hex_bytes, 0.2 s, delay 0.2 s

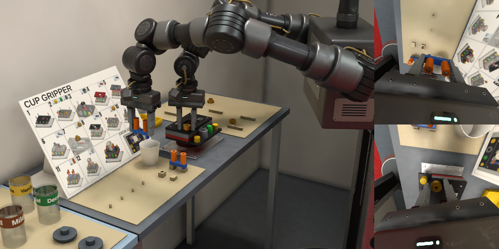R -2 632 1526, 0 100 0, -98 0 20, 33. L -134 578 1369, 0 100 0, -85 0 52, 55. Base. Camera 728, 0 38 92, 100 0 0

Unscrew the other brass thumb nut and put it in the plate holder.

801801809802801A76DEB8008008008008008008EE800800800
